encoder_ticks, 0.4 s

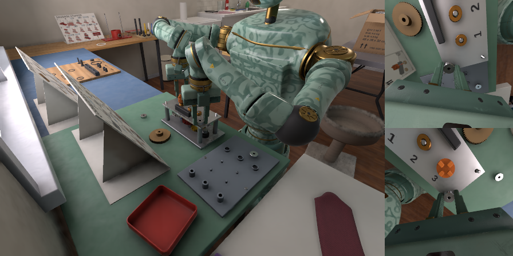R joints 117 37 -92 120 -115 109 159, 445 -124 105, 1 0 -100, 93 -36 1, 25. L joints 94 23 -65 106 143 -146 -153, 492 80 107, 0 0 -100, -93 36 0, 25. Torso joints 183. Base. Camera 791 509 461, -43 -68 -59, -84 54 -1
3381,2470,1003,3417,736,3288,3859,25,3118,2307,1306,3249,3674,382,308,25,183,0,0,2048

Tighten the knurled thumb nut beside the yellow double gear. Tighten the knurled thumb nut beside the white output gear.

3402,2468,981,3420,751,3268,3655,40,3157,2321,1261,3250,3641,462,473,40,183,0,0,2048
